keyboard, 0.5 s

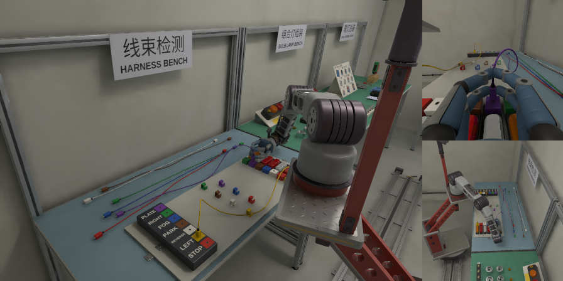R 235 643 1189, -68 4 -73, -73 1 68, 0, tips 19 -2 146, 18 6 147, -18 11 146, -18 -11 145. Base. Camera 1527, 1 44 90, 100 -3 0

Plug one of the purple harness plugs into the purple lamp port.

> d2 f7 w1
